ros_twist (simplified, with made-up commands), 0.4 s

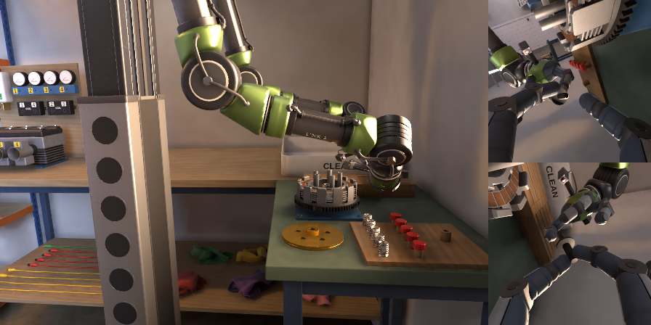R 521 10 971, 22 97 -11, 8 9 99, 40, tips 0 -7 145, 12 12 145, -12 90 139. L 509 76 957, -3 -97 -24, 45 20 -87, 42, tips 0 20 145, 12 -19 146, -12 -60 147. Base. Camera 296 -873 1167, -13 97 -20, 99 12 -3

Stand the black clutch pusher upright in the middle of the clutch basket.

right_twist: {linear: {x: -0.030, y: 0.005, z: 0.029}, angular: {x: -0.22, y: -0.17, z: 0.17}}
right_gripper: {position: 0.026}
right_thumb: {thumb_x: 0.000, thumb_y: 0.000, thumb_z: 0.000}
right_index: {index_x: 0.000, index_y: 0.000, index_z: 0.000}
right_middle: {middle_x: 0.000, middle_y: 0.000, middle_z: 0.000}
left_twist: {linear: {x: -0.067, y: 0.093, z: 0.024}, angular: {x: 0.14, y: 0.36, z: 0.22}}
left_gripper: {position: 0.032}
left_thumb: {thumb_x: 0.000, thumb_y: 0.000, thumb_z: 0.000}
left_index: {index_x: 0.000, index_y: 0.000, index_z: 0.000}
left_middle: {middle_x: 0.000, middle_y: 0.035, middle_z: 0.000}
cmd_vel: {linear: {x: 0.000, y: 0.000}, angular: {z: 0.000}}
